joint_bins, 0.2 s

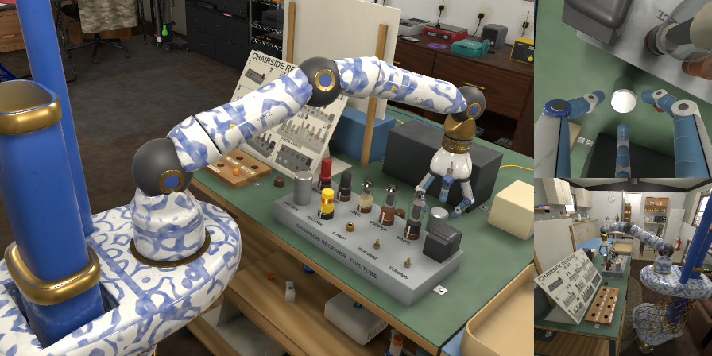R joints 16 62 -27 48 25 75 -121, 614 -265 892, -1 0 -100, 9 100 0, 60, tips 0 -38 146, 33 19 147, -33 19 146. Torso joints 506. Base. Camera -355 -711 1528, 59 63 -51, 74 -67 3

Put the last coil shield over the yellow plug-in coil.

127 130 128 136 129 119 125 107 128 128 128 128 128 128 128 128 128 128 128 128 128
